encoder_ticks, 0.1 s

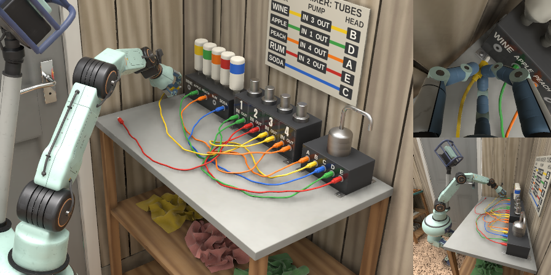R joints -38 24 73 -38 27 132, 650 400 66, 70 29 -66, 34 -94 -5, 8, tips 0 -14 145, 6 3 142, -12 8 145. Torso joints 25. Base. Camera -453 -1343 975, 51 71 -48, 82 -58 1
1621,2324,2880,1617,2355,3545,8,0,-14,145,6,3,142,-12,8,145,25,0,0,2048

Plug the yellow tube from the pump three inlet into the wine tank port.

1622,2359,2841,1577,2369,3603,0,0,-8,142,5,3,142,-4,0,140,25,0,0,2048
